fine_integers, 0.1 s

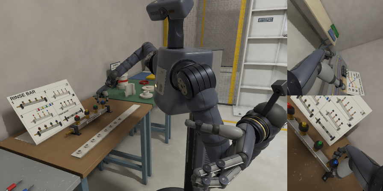R 381 -533 93, -2 0 -100, 94 -33 -2, 34, tips 15 22 124, 24 71 125, 7 71 125, -10 40 66, -21 39 60. L 221 495 362, 95 -30 5, -29 -90 33, 96, tips 15 12 123, 21 -106 124, 4 -106 125, -13 -107 122, -28 -104 102. Base. Camera 385 766 575, -22 -92 -33, -97 25 -3
38109,-53265,9284,-25509,-18098,290,3388,1482,2244,12399,2401,7119,12535,653,7144,12518,-981,4006,6592,-2103,3870,5978,22076,49537,36230,18977,386,18931,9600,1502,1196,12309,2112,-10564,12424,400,-10618,12530,-1257,-10691,12154,-2816,-10436,10223,0,0,0

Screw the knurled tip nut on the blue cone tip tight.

38326,-53373,9345,-24699,-19207,28,3385,1473,2257,12398,2399,7061,12531,604,7117,12514,-984,4001,6551,-2119,3913,5936,22119,49542,36214,18981,387,18927,9600,1501,1195,12310,2112,-10563,12425,400,-10616,12531,-1257,-10691,12154,-2816,-10435,10223,3,-5,2
